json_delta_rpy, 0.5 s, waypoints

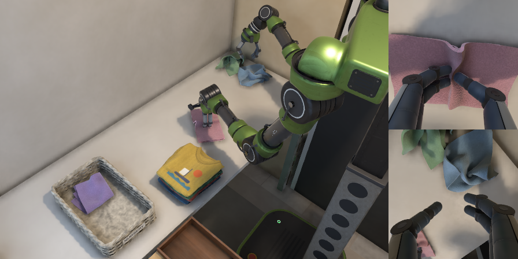R 629 -396 993, 0 0 -100, -75 -66 0, 37, tips 0 -28 146, 12 26 147, -12 26 147. L 588 -9 841, -1 1 -100, 76 -65 -1, 2, tips 0 9 142, 12 -10 145, -12 -10 144. Base. Camera -140 978 2050, 44 -54 -72, -77 -64 1

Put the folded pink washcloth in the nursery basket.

{"right": {"position": {"x": 0.9, "y": 0.1, "z": -0.9}, "thumb": {"thumb_x": 0.0, "thumb_y": 0.8, "thumb_z": -0.1}, "index": {"index_x": 0.0, "index_y": -1.6, "index_z": -0.1}, "middle": {"middle_x": 0.0, "middle_y": 0.1, "middle_z": 0.0}}, "left": {"position": {"x": 0.3, "y": 1.5, "z": 31.5}, "rotation": {"roll": 0.0, "pitch": 0.2, "yaw": -0.3}, "grip": 0.00, "thumb": {"thumb_x": 0.0, "thumb_y": -23.9, "thumb_z": -14.0}, "index": {"index_x": 0.0, "index_y": 19.9, "index_z": -9.1}, "middle": {"middle_x": 0.0, "middle_y": 18.3, "middle_z": -8.8}}, "base": {"forward": 0.0, "left": -0.1, "turn_left": 0.0}}
